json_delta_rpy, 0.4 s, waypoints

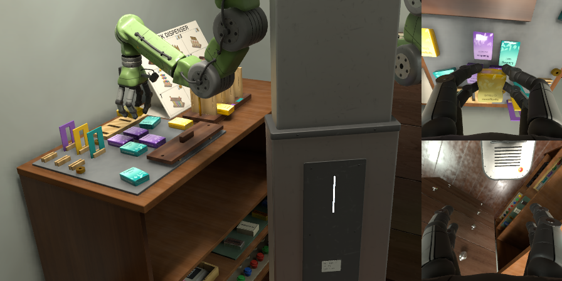R 261 -144 150, 0 0 -100, 0 100 0, 126, tips 18 -74 147, 18 74 147, -18 74 147, -18 -74 147. L 319 496 125, 3 6 -100, -85 53 1, 32, tips 18 24 146, 18 -24 146, -18 -26 147, -18 26 147. Base. Camera -1165 267 672, 91 0 -41, -3 -100 -7

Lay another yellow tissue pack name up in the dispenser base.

{"right": {"position": {"x": -0.3, "y": 0.1, "z": -0.5}, "rotation": {"roll": 0.0, "pitch": -0.1, "yaw": 0.0}}, "left": {"position": {"x": 74.9, "y": -67.1, "z": 38.0}, "rotation": {"roll": -0.1, "pitch": -0.6, "yaw": 5.4}, "grip": 0.25, "thumb": {"thumb_x": 0.0, "thumb_y": 0.3, "thumb_z": -0.1}, "index": {"index_x": 0.0, "index_y": 0.3, "index_z": -0.2}, "middle": {"middle_x": 0.0, "middle_y": 2.1, "middle_z": -0.4}, "ring": {"ring_x": 0.0, "ring_y": -2.9, "ring_z": -0.5}}}
